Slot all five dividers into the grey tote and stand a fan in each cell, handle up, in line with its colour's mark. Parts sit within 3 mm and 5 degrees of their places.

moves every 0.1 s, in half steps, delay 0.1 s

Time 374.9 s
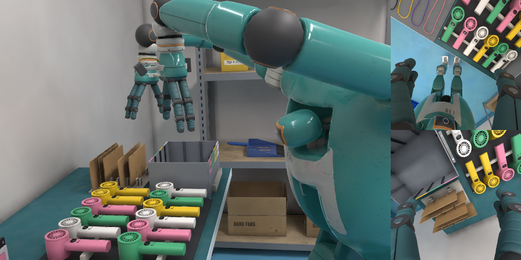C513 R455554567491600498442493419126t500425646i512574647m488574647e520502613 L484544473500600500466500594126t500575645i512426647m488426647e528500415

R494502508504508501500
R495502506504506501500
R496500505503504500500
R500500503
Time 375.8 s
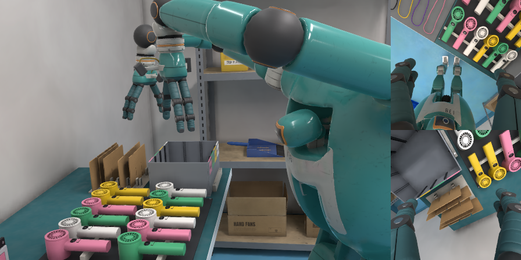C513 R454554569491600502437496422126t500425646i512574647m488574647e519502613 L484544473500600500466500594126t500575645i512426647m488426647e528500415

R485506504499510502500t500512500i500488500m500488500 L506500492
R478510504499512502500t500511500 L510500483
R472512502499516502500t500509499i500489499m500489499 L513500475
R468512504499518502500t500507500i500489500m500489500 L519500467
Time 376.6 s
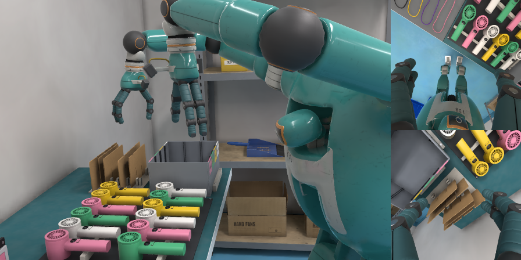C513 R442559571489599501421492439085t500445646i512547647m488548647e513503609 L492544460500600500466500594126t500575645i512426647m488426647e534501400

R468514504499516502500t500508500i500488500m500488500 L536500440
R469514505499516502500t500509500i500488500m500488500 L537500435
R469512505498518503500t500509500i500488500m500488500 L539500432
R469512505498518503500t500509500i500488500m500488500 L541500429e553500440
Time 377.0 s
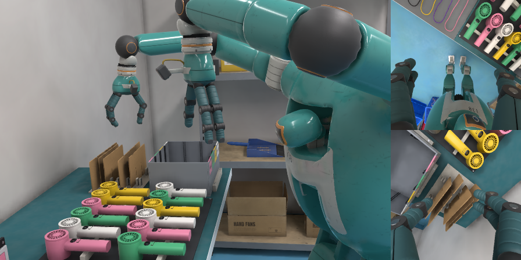C513 R436561571488599501415490449065t500453646i512535647m488536647e510504607 L499544447500600500466500594126t500575645i512426647m488426647e541502390

R470512503499518502500t500509500i500488500m500488500 L543500427e559500442
R470512503499518502500t500511500i500488500m500488500 L544500426e563504444
R469512505498518503500t500512500i500488500m500488500 L545500424e567504448
R469514505498518503500t500512500i500489500m500489500 L545502424
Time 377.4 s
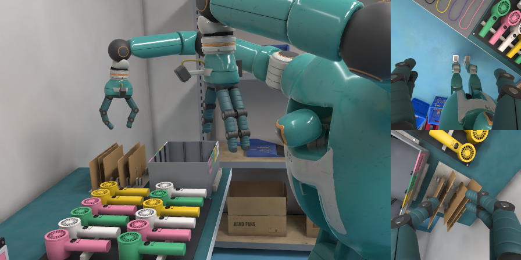C513 R428565572487599501408488463037t500466646i512520647m488521647e505505602 L510544429500600500466500594126t500575645i512426647m488426647e558503374

R469512505498516503500t500513500i500494500m500494500 L544498426
R469514505499516502500t500513500i500495500m500495500 L544500426
R469512505498518503500t500513500 L544500426
R470512503498518503500t500507497i500493497m500492497 L543500427
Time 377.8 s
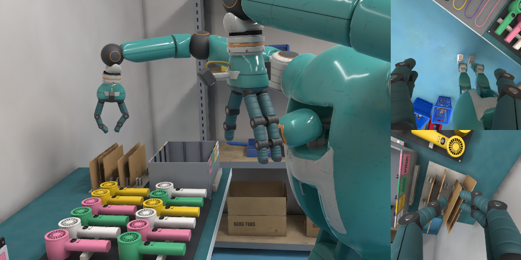C513 R421568573485599501404486476014t500481646i512513647m488513647e501507598 L520544412500600500466500594126t500575645i512426647m488426647e575504365

R470514503499518502500t500504500i500499500m500499500 L540500430
R469514505499518502500t500502500 L538500434
R469516505499518504500m500503501 L536500437
R470518503499518504500 L534500443
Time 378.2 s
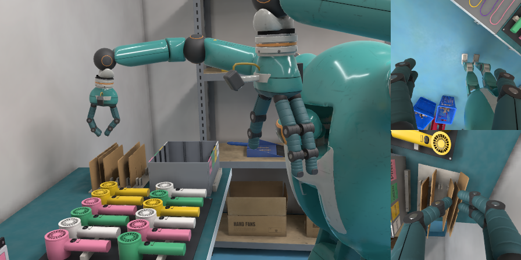C513 R414571574484599502402484490008t500486646i512512647m488512647e496510593 L529543397500600500466500594126t500575645i512426647m488426647e591505361

R472520505498516503500i500501500 L530500448
R472524505498516503500 L526500454
R473528503499518502500 L522500459
R476536502499518502500 L520500465
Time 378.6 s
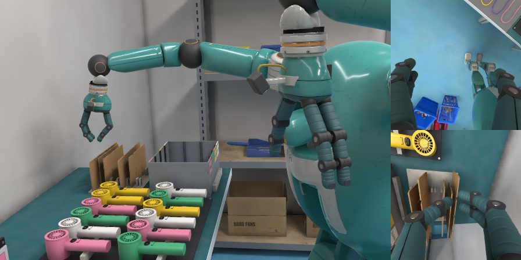C513 R409575575483598502402483502009t500486646i512512647m488513647e493512590 L534544388500600500466500594126t500575645i512426647m488426647e600505360

R480540503498516503500 L515500472
R485536504499514502500 L511500481
R489528502499510502500 L507500490
R494516501 L504500495
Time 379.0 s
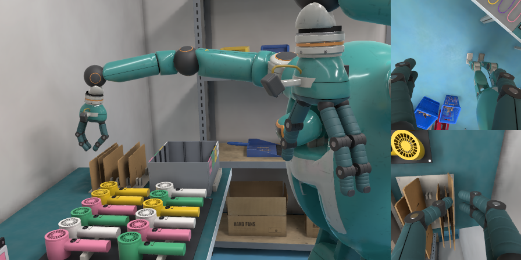C513 R405584575482598503403482514009t500486646i512512647m488513647e489519584 L537543382500600500466500594126t500575645i512426647m488426647e606504360

hold
hold
hold
R500512500500502500500
R501526498
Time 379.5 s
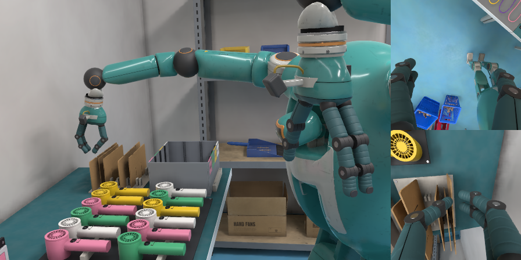C513 R404585575482598503403482515009t500486646i512512647m488513647e489519584 L538543382501600500466500594126t500575645i512426647m488426647e606504360

R502538497
R502542497
R501538498
R500524500
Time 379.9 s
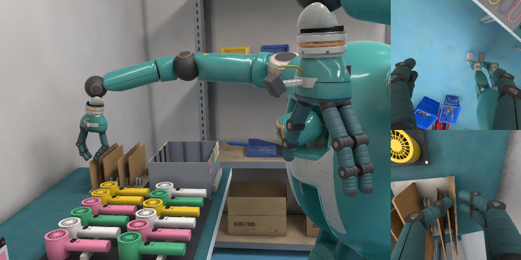C513 R405593575482598503403482516009t500486646i512512647m488513647e489523584 L538544382501600500466500594126t500575645i512426647m488426647e606504360

R500512500
hold
hold
Rt500504500i500495500m500496500
Rt500505500m500495500
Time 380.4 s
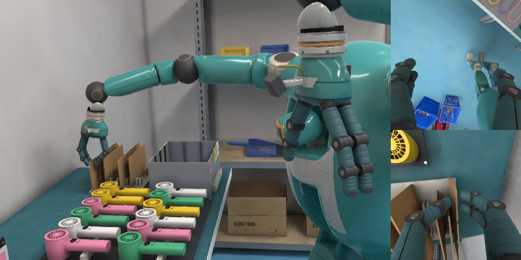C513 R405596575482598503403482516009t500486646i512512647m488513647e489524584 L538543382501600500466500594126t500575645i512426647m488426647e606504360

Rt500505500i500495500m500495500
Rt500505500i500494500m500495500
Rt500505498i500495498m500496498
Rt500517491i500487493m500487494
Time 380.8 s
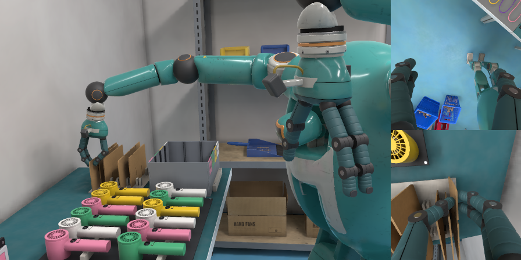C513 R405596575482598503403482516000t500491646i512508648m488508647e489524584 L538543382501600500466500594126t500575645i512426647m488426647e606504360

Rt500527482i500479487m500479488
Rt500529480i500476486m500477487
Rm500477487
R500490500t500528482
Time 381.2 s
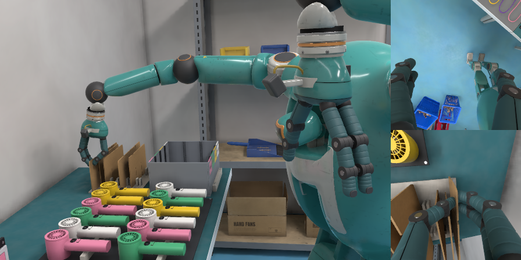C513 R405596575482598503403482516000t500493644i512507646m488507646e489524584 L538544382501600500466500594126t500575645i512426647m488426647e606504360

R500478500
R500464500
R498450499
R500432500
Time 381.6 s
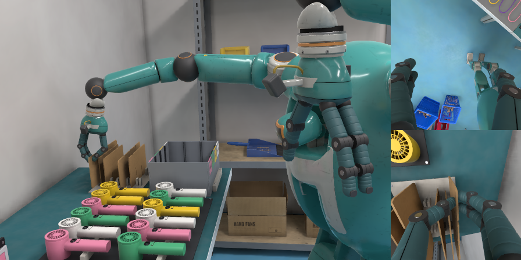C513 R405590575482598503403482516000t500493644i512507646m488507646e489521585 L538543382501600500466500594126t500575645i512426647m488426647e606504360

R500418500e506458499
R501412498
R506410499
R528420495
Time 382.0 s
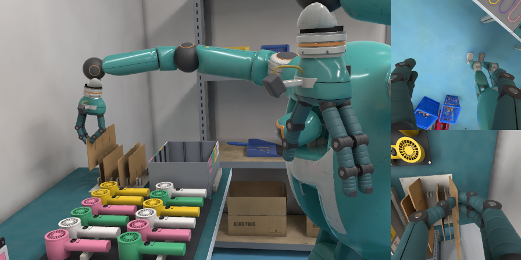C513 R405572575482598503403481515000t500493644i512507646m488507646e491512585 L538544382501600500466500594126t500575645i512426647m488426647e606504360

R556436491
R579466486
R594492482
R603506480
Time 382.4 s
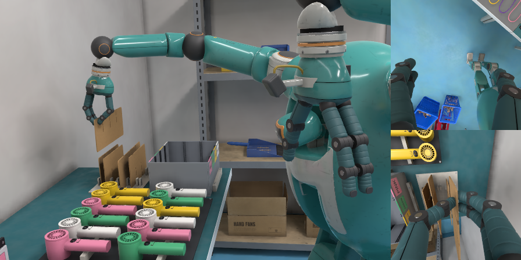C513 R419560572481598503403481515000t500493644i512507646m488507646e502505599 L538543382501600500466500594126t500575645i512426647m488426647e606504360

R604506482
R606506480
R607506478
R607506478
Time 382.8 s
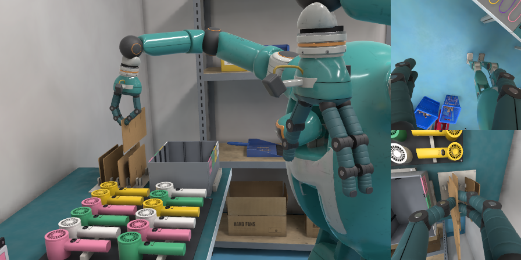C513 R442561569481598504403480515000t500493644i512507646m488507646e517503612 L538544382501600500466500594126t500575645i512426647m488426647e606504360

R606506480
R600506481497500498500
R589506483
R563512488
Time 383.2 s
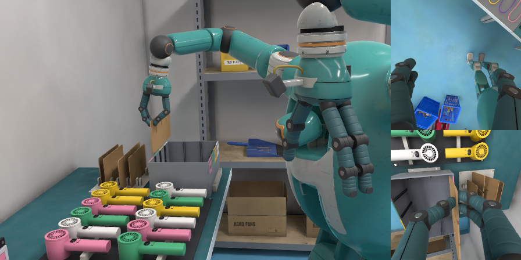C513 R465562565481598503403481516000t500493644i512507646m488507646e529503619 L538544382501600500466500594126t500575645i512426647m488426647e606504360

R531518495
R510514497
hold
hold
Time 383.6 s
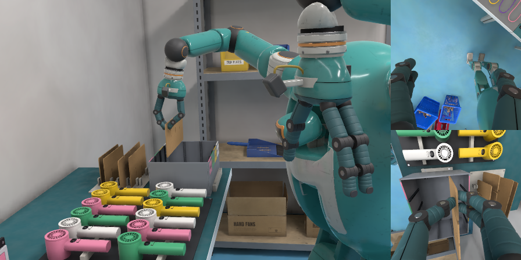C513 R471565564481598503403481516000t500493644i512507646m488507646e531503620 L537544382501600500466500594126t500575645i512426647m488426647e606504360

R500500500
hold
R500506503503500500500
R502514504504500498500
R502520504504500498500
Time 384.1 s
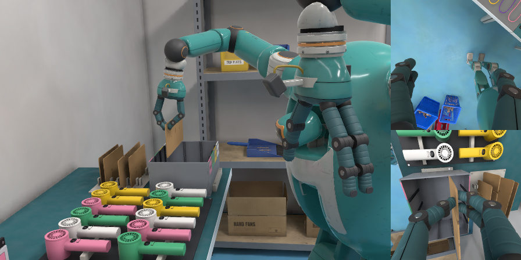C513 R471566564482598504403482515000t500493644i512507646m488507646e531503619 L538543382501600500466500594126t500575645i512426647m488426647e606504360

R500522503
R500524500
R500524500
R500516500
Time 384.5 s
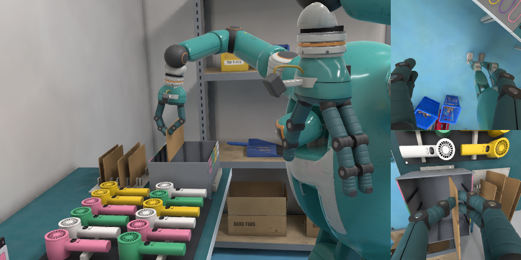C513 R471571564483598505403482515000t500493644i512507646m488507646e530504619 L538543382501600500466500594126t500575645i512426647m488426647e606504360

R500506500
hold
hold
R500510500
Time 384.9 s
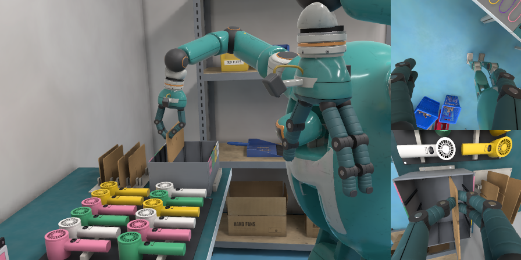C513 R471572565483598505403482515000t500493644i512507646m488507646e530504619 L538543382501600500466500594126t500575645i512426647m488426647e606504360

R500524500
R500538500t500527483i500476486m500476486
R500546500
R500552500
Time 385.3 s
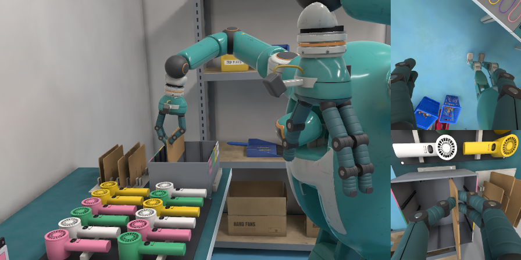C513 R471579565483598505403482515000t500493644i512507646m488507646e528504619 L538544382501600500466500594126t500575645i512426647m488426647e606504360

R502558501
R502560501
R500554500
R500540500
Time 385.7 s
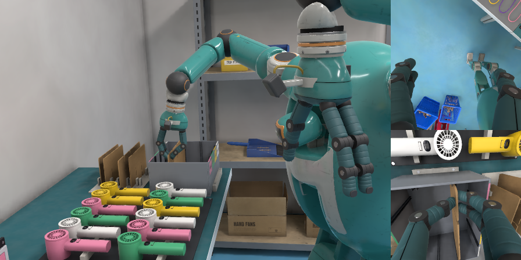C513 R471593565483598505403482515000t500493644i512507646m488507646e524507617 L537544382501600500466500594126t500575645i512426647m488426647e606504360

R500524500
R502510501
hold
hold
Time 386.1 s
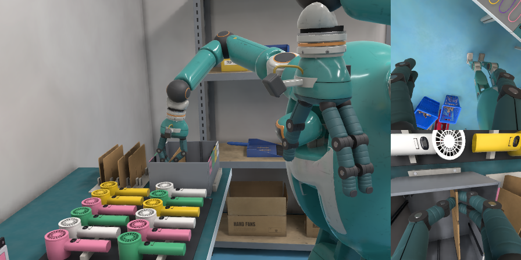C513 R471596565483598505403482515000t500493644i512507646m488507646e523508617 L537543382501600500466500594126t500575645i512426647m488426647e606504360

Rt500514493i500487494m500487494
Rt500499500i500499500m500499500
Rt500499500i500501500m500501500
Rt500498500i500503500m500503500
Rt500498499
Rm500502499
hold
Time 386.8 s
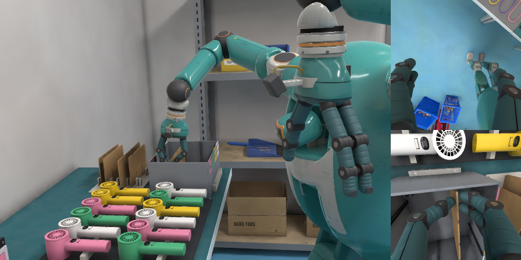C513 R472596565483598505403482515003t500490644i512510646m488510646e523508617 L538544382501600500466500594126t500575645i512426647m488426647e606504360

hold
R500496500
R499492502
R500484500
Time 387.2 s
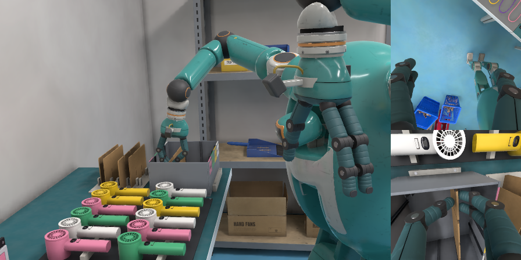C513 R472595565483598505403482515004t500489644i512510646m488511646e523507617 L538544382501600500466500594126t500575645i512426647m488426647e606504360

R498472499t500499501i500501500
R489456502i500502500m500501501
R474442506t500498501
R450450511500500497500
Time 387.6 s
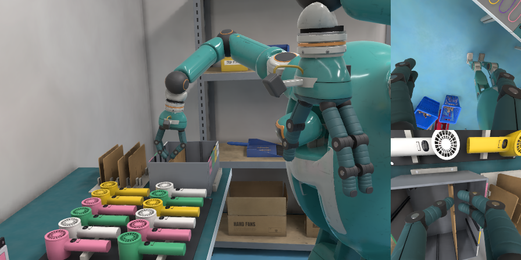C513 R469586565483598505403482515006t500488645i512512646m488512646e525506618 L538543382501600500466500594126t500575645i512426647m488426647e606504360

R425474515499498494500
R409494516497498493500
R406500518497498493500
R406500518499498494500e441510462
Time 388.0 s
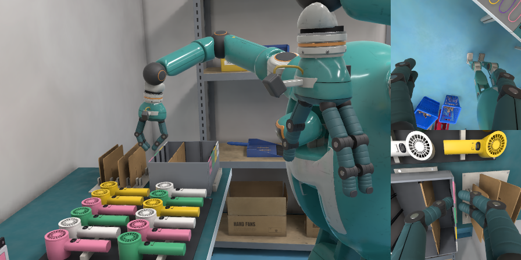C513 R450583568488599503402488514007t500487645i512512646m488512647e516508613 L537544382501600500466500594126t500575645i512426647m488426647e606504360

R406502518499498494500e441510455
R411506517498500496500
R424516517500500497500
R447522511
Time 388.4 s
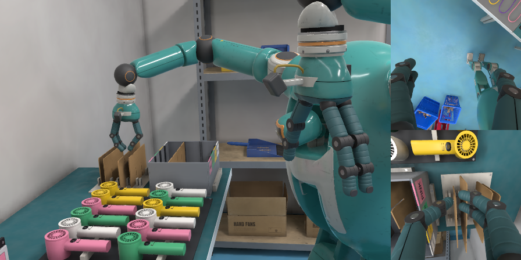C513 R431584572492600501401492513007t500487645i512512646m488512647e503512603 L538544382501600500466500594126t500575645i512426647m488426647e606504360

R476522505500500500500
R496516502
R502508501
hold
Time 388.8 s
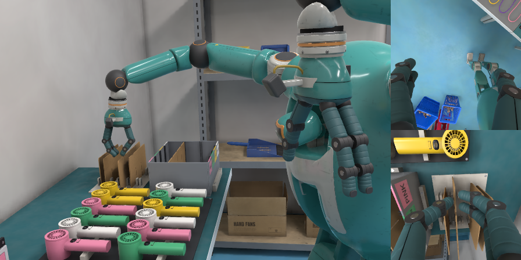C513 R428588572492600501401492513007t500487645i512512646m488512647e501514601 L538543382501600500466500594126t500575645i512426647m488426647e606504360

hold
hold
R499508502
R499518502
R499526502
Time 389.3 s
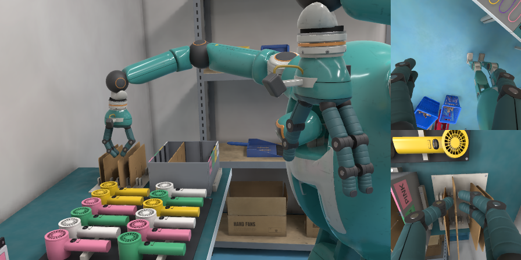C513 R428589573492600501401492513007t500487645i512512646m488512647e501515601 L538543382501600500466500594126t500575645i512426647m488426647e606504360

R499528502
R500526500
R500518500
R500510500
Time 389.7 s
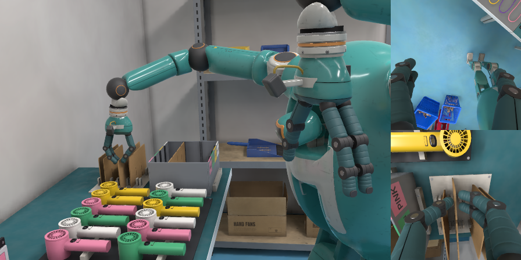C513 R428595573492600501401492513007t500487645i512512646m488512647e500517600 L538544382501600500466500594126t500575645i512426647m488426647e606504360

hold
hold
hold
Rt500504500i500495500m500495500
hold
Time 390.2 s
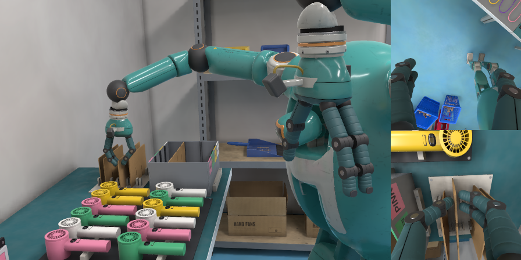C513 R428596573492600501401492513006t500488645i512512646m488511647e500517600 L538544382501600500466500594126t500575645i512426647m488426647e606504360

Rm500495500
Rt500504500i500495500m500495500
R500494500t500505498i500496498m500496498
R500484500t500517491i500487493m500487493
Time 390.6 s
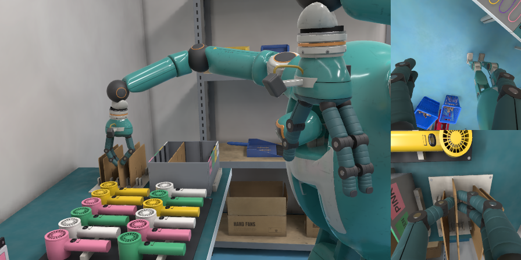C513 R428596573492600501401492513000t500490646i512508647m488508647e500517600 L538544382501600500466500594126t500575645i512426647m488426647e606504360

R500472500t500527483i500479488m500479488
R502458501t500528481i500478488m500477487
R500442500t500528482i500478488m500477487
R500426500
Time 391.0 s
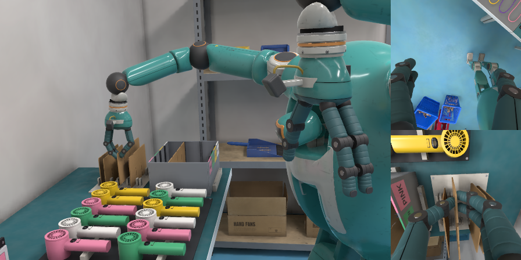C513 R428586573492600501401492513000t500493644i512506646m488507646e501514601 L538543382501600500466500594126t500575645i512426647m488426647e606504360

R500414500e506470499
R500410500e507468497
R512416497e512472504
R536426491e526476519
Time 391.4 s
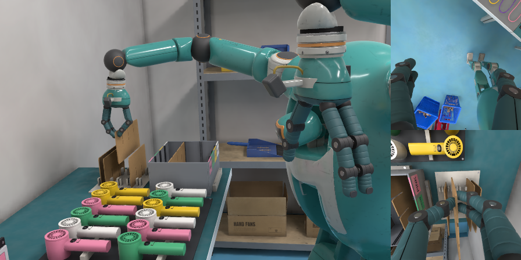C513 R429569573492600501401492513000t500493644i512506646m488507646e503509601 L538544382501600500466500594126t500575645i512426647m488426647e606504360

R561450487e541476532 L500500500
R582480482
R593498481
R597510479500502497500
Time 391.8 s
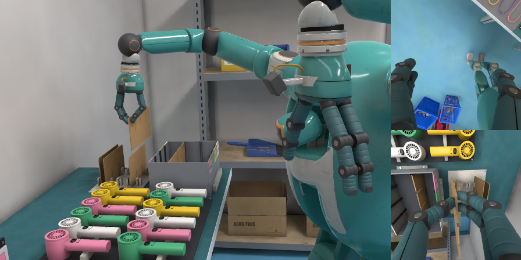C513 R446561569491600502401491513000t500493644i512506646m488507646e514503610 L538544382501600500466500594126t500575645i512426647m488426647e606504360

R595506477
R594504479
R596504480
R597504479498502499500
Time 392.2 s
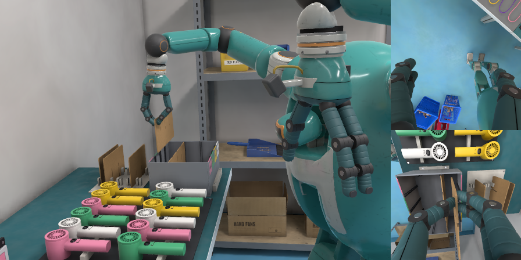C513 R468562565492600502401492514000t500493644i512506646m488507646e526503617 L537544382501600500466500594126t500575645i512426647m488426647e606504360

R591504479
R582506482501502498500
R561510487
R533516492
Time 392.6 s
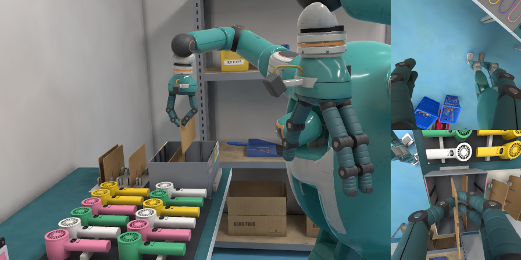C513 R485563562492600502402491515000t500493644i512506646m488507646e535503621 L538543382501600500466500594126t500575645i512426647m488426647e606504360

R512514497
hold
hold
hold
R498508499503502502500
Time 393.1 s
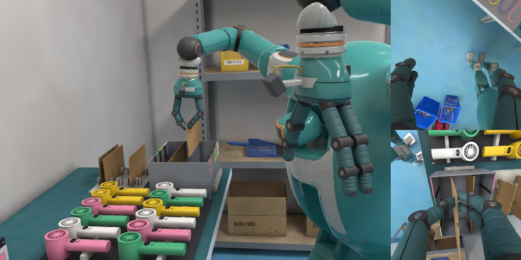C513 R487565561492600502402492515000t500493644i512506646m488507646e536503621 L537544382501600500466500594126t500575645i512426647m488426647e606504360

R498516496508502506500
R498516496
R498510499
R500510500
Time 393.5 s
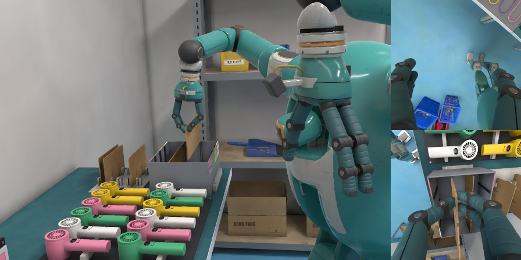C513 R487568561490599506402489516000t500493644i512506646m488507646e533503620 L537544382501600500466500594126t500575645i512426647m488426647e606504360

R500514500
R500520500
R502522501
R502514501
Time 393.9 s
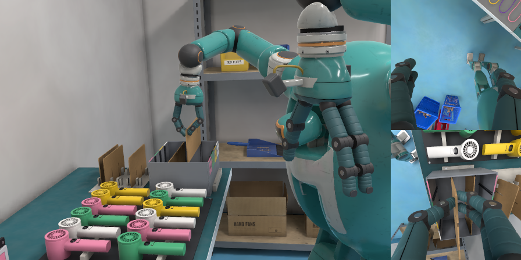C513 R487571561490599506402489516000t500493644i512506646m488507646e533503620 L537544382501600500466500594126t500575645i512426647m488426647e606504360

hold
R500500500
hold
hold
R500512500
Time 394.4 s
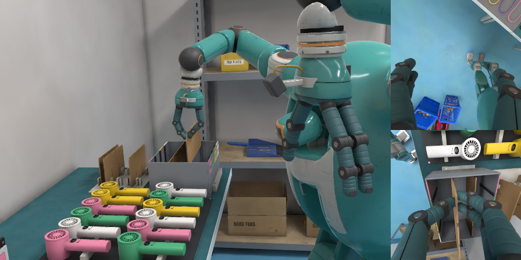C513 R487573561490599506402489516000t500493644i512506646m488507646e533503620 L537544382501600500466500594126t500575645i512426647m488426647e606504360

R500524500
R500536500
R500546500502500501500
R500554500
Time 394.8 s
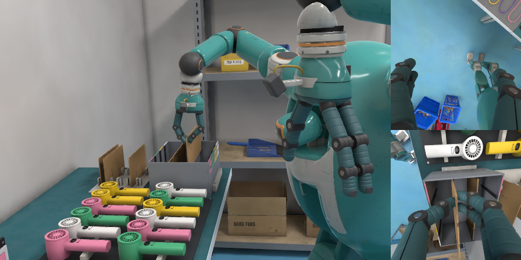C513 R487579561490599506402489516000t500493644i512506646m488507646e531504620 L537544382501600500466500594126t500575645i512426647m488426647e606504360

R500558500
R502558501
R499554502
R499540502
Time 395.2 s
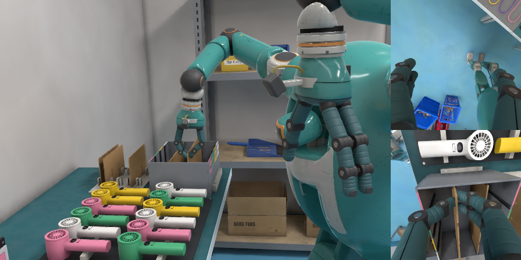C513 R487590561490599506402489516000t500493644i512506646m488507646e527505619 L537544382501600500466500594126t500575645i512426647m488426647e606504360

R500524500
R500510500t500526483m500476486
hold
R500500500
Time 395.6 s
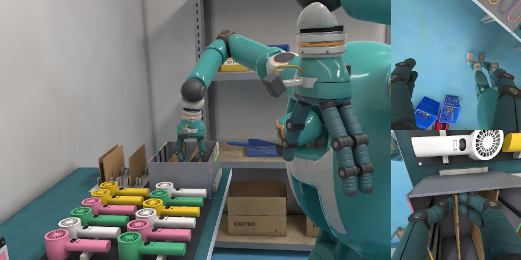C513 R487596561489599506402489516000t500493644i512506646m488506646e525507618 L537543382501600500466500594126t500575645i512426647m488426647e606504360

hold
Rt500521488i500483491m500482490
Rt500507497i500494498m500493498
Rt500499500i500501500m500501500
Rt500498500i500502500m500502500
Rt500498500i500503500m500503500
hold
